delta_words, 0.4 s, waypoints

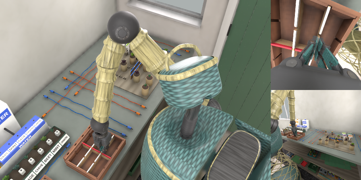R -159 1210 664, 1 100 -1, 87 -1 -49, 4. Base. Camera 2060, 0 75 67, 100 -1 0

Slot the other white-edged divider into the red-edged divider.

R right 0 open 18 B500500500
